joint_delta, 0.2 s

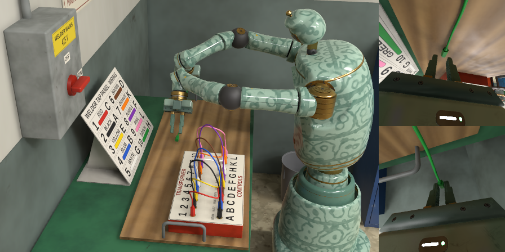R joints 120 6 -115 57 142 -145 12, 640 -207 106, -2 -71 -71, 100 -2 -1, 14. L joints 108 8 -98 57 128 -143 11, 644 182 52, 0 58 -81, -100 1 1, 23. Torso joints 184. Base. Camera 393 1849 993, 10 -87 -48, -99 -12 1

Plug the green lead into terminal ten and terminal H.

R500500500500500500500486 L488483471488495490519499 B500500500
